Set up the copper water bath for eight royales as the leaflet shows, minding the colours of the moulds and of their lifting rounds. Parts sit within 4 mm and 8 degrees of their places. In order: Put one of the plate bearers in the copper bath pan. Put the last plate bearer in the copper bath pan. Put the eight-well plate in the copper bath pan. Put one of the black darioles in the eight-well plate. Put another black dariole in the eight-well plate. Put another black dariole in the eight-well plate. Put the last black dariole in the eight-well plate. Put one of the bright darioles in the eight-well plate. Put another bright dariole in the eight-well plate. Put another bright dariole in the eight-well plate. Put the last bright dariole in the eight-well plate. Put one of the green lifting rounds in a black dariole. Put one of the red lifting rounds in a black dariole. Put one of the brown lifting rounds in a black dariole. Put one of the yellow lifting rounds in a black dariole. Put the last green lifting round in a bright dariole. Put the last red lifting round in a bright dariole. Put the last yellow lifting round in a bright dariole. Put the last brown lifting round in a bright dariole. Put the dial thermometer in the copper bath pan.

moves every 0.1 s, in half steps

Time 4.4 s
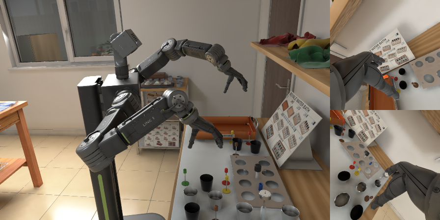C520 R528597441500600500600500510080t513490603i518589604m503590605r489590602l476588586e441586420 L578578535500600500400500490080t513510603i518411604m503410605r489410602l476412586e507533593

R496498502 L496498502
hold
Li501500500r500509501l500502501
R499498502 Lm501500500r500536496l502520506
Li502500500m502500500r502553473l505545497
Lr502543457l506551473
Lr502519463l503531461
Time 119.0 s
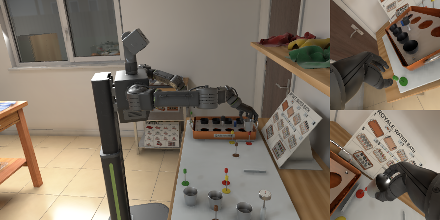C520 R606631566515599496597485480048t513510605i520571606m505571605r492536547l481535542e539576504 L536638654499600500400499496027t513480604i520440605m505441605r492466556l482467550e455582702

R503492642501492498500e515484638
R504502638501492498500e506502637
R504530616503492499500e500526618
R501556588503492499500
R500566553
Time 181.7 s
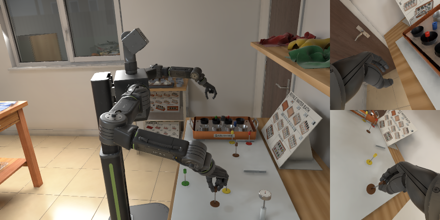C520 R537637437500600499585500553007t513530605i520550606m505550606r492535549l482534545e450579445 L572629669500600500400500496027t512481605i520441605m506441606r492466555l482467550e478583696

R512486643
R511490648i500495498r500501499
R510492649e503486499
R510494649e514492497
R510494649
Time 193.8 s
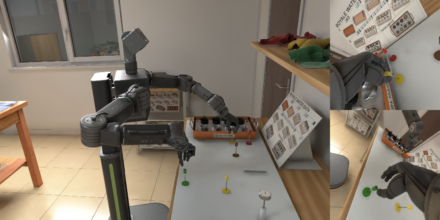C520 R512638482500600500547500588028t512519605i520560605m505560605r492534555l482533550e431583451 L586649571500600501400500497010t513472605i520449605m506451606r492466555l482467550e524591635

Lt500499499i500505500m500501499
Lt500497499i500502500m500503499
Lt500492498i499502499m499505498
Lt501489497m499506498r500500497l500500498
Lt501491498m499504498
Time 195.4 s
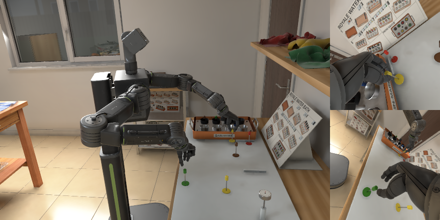C520 R512639482500600500547500588028t512519605i520560605m505560605r492534555l482533550e431583451 L586645571500600501400500497007t513471605i520450606m505452606r492465550l482466546e524589635

L502394508e505430511
Re503504499 L507382519e503412517
L521396548t500491497i499505498e498420528
L535422577r500499499l500499499
L548458600
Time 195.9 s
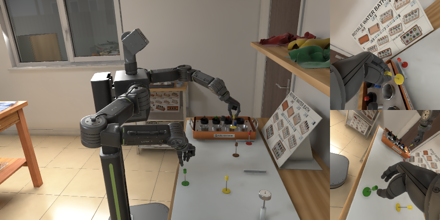C520 R512639482500600500547500588028t512519605i520560605m505560605r492534555l482533550e431584451 L589626577500600501400500497006t512471605i520451605m505452606r492465549l482466545e524576640

L555488615
L558508621
L558518621
L558522621
R497498501 L556522620
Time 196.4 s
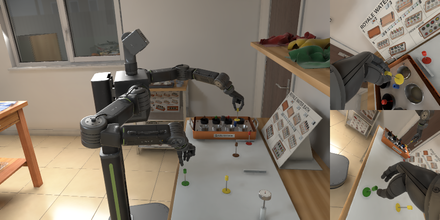C520 R512638482500600500547500588028t512519605i520560605m505560605r492534555l482533550e431584451 L601626600500600501400500497006t512471605i520451605m505452606r492464549l482465544e522578650

L554520614
L548520605
L535518577
L523518552
L511512527
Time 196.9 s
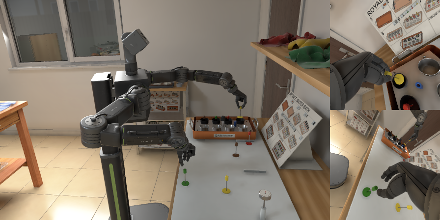C520 R512638482500600500547500588028t512519605i520560605m505560605r492534555l482533550e431584452 L611630618500600501400500497006t512471605i520451605m505452606r492464549l482465544e520582653

L504506512
hold
hold
hold
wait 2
R499508502 L497510501
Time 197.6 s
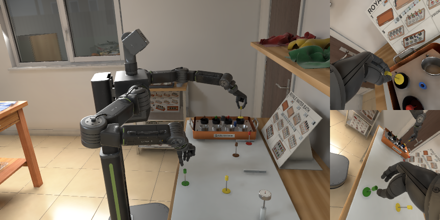C520 R512638482500600500547500588028t512519605i520560605m505560605r492534555l482533550e431584452 L611631620500600501400500497006t512471605i520451605m505452606r492464549l482465544e520582653

R499520502 L497524501501500498500
R499538502 L496550502
R498552499498498499500t500503500i500497500m500498500 L496570502
R498552499t500505500i500495500m500495500 L496574502e502532487
R497542501t500505500i500495500 L497566501t500493498i500503499m500503499
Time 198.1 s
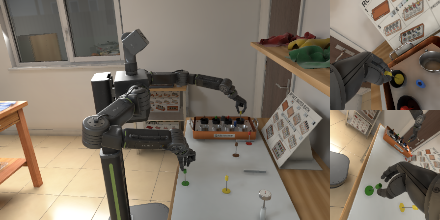C520 R512646482500600500547500588024t512521605i520557605m505558605r492534555l482533550e433584451 L611641620500600501400501497006t512471605i520451605m505452606r492464549l482465544e520587652

R496524502t500505500i500494500m500495500 L497544501t500498500i500501500m500501500
R496512502t500504500i500494500m500495500 L496528502t500501500i500499500m500499500
Rt500504500i500494500m500495500 Lt500501500
Rt500505500i500494500m500495500 Lt500502500i500498500m500498500
Rt500505500i500494500m500495500 Lt500502500i500497500m500497500
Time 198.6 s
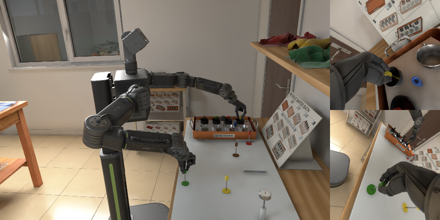C520 R512649482500600500547500588009t513527605i520549606m505550605r492534555l482533550e434584450 L611647620501600501400501497010t512473605i520449605m505451606r492464549l482465544e520590651

Rt500500499i500494500m500500499 L499498502t500505500i500494500m500493500r500500501l500500501
Rt500503499i499498499m500498499 L497486501t500507499i500492500m500491499l500502502
Rt501509497i498497498m500496498r500500499l501500499 L496470502501500498500t501500499i500501500m500499499r500503503l500501502
Ri499499499m500496499r500500497l501500498 L484444506500506493500t501503500i500498500m500497500r500502503
Rt501507498m500498499 L465424513497514486500t500503500i500498500m500497500r500501503l501501503
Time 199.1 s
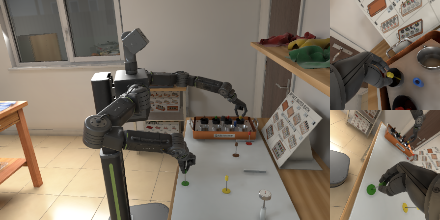C520 R512649482500600500547500588007t513528604i520547606m505549605r492534554l482533549e434584450 L611644620502600502400502497020t513477605i520444606m505444606r492467551l482466546e520588653

Rm500497499l500500498 L438418521496522481500t500504500
Ri499497499r500500498 L419426527494526477500i500498500r500500502e434470619
Rl500501498 L422444527495522479500l500500501
L437462518496518485500r500500502l500500501
R500496500r500501499 L462480510l500500501
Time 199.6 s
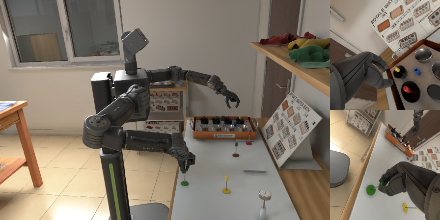C520 R512649482500600500547500588007t513529604i520547606m506550605r492534551l482534546e434584450 L599631624516599498402516511028t512481604i520441605m505440606r492467554l482468549e509583673

R500492500 L481490504498506496500
R500482500i499496498r500501499
R501468503500502500500l500500499 L496498502
R509444516500504500500
R524428533500506500500e514496493
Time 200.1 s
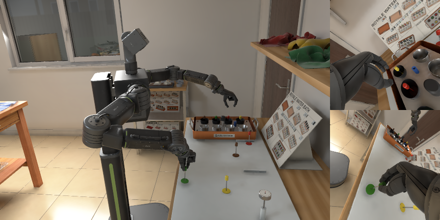C520 R513645482500600500548500588007t513529604i520547605m506550605r492535550l482534545e433583450 L597629624517598497403518514028t512481604i520441605m505440606r492466555l482468550e507583675

R546436560500506500500e554498481
R569456583500508500500t500507498m499496498r499500499
R584474600500508500500t500508498l500501499
R592484610501510498500
R592488613501510498500
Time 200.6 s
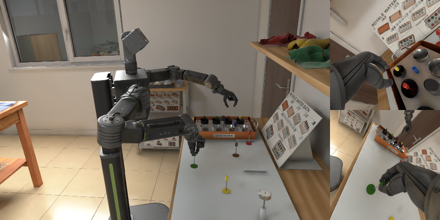C520 R526636497499600499552501585006t512529604i520546605m505549605r491535549l482534544e451581445 L597629624517598497403518514028t512481604i520441605m505440606r492466555l482468550e507583675

R591490615501510498500
R590492617501510498500
R590492617502510497500
R593492616502510497500
R593490616502510497500
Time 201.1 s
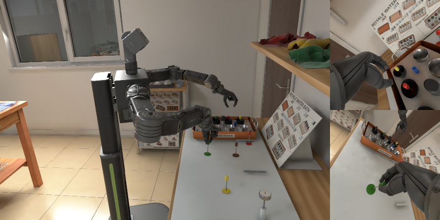C520 R545635520499600499558501582006t512529604i520547605m505549605r491535549l482535544e484579446 L597629624517598497403518514028t512481604i520441605m505440606r492466555l482468550e507583675

R594490614501510498500e655484564 Le500500500
R592490613501510498500e646480577
R592490613499510497500
R592490613501510496500
R592492613501510496500
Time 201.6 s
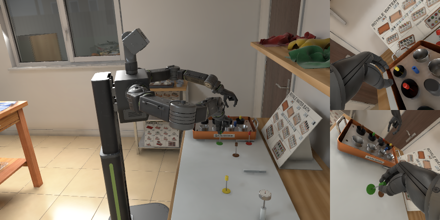C520 R564633542499600499563501578006t512529604i520547605m505549605r491535549l482535544e512576461 L597629624517598497403518514028t512481604i520441605m505440606r492466555l482468550e507583675

R592492613501510498500
R592492613501510498500
R592492613501510498500
R594492612501510496500e576500626
R594492612501510496500e566498631
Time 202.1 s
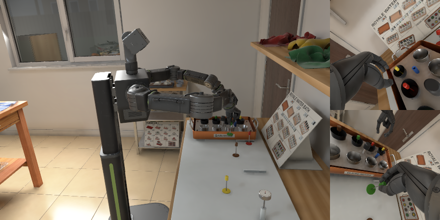C520 R583632565499600500568501573006t512529604i520547605m505549605r491535549l482535544e531575483 L597629624517598497403518514028t512481604i520441605m505440606r492466555l482468550e507583676

R594492612499510497500
R592492610499510497500
R588492605499510497500
R580494595501510496500
R560500572
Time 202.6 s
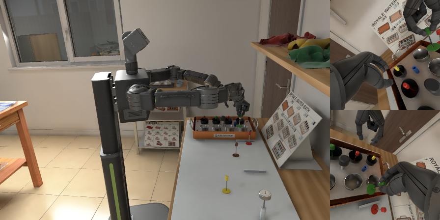C520 R602630586498600499573501569006t512529604i520547605m505549605r491535549l482535544e540577511 L597630625517598497403518514028t512481604i520441605m505440606r492466555l482468550e507583676

R538506547501506496500
R520506523
Rt499507498r500501499
hold
hold
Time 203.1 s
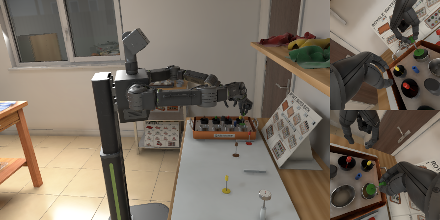C520 R607631593500600500574500567006t512529604i520546605m505549605r491536548l482535544e541579521 L597629625517598497403518514028t512481604i520441605m505440606r492466555l482468550e506583676

hold
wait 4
R498498496 L498498496
R499498494
hold
L498498496
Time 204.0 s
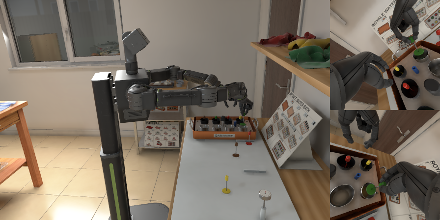C520 R608631592500600500574500567006t512529604i520546605m505550605r491536548l482535544e541579520 L597629624517598497403518514028t512481604i520441605m505440606r492466555l482468550e507583675

R497498498
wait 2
R496508499
R494524498498500499500
R494550498
R496570499499500497500e498534513
